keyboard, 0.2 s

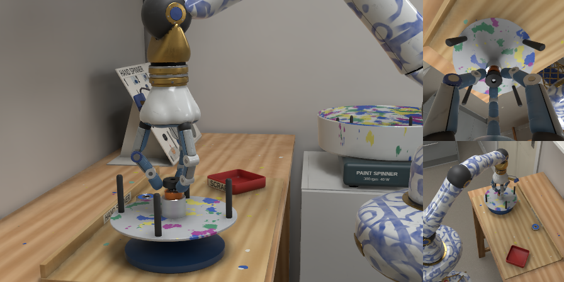R -64 222 782, 0 100 -1, 99 0 12, 31, tips 0 -23 146, 21 11 147, -20 12 146. Camera 351, 0 20 98, 100 2 0

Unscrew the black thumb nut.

> d1 e23 z8 thumb 0 -5 1 index 6 3 -1 middle -4 3 1
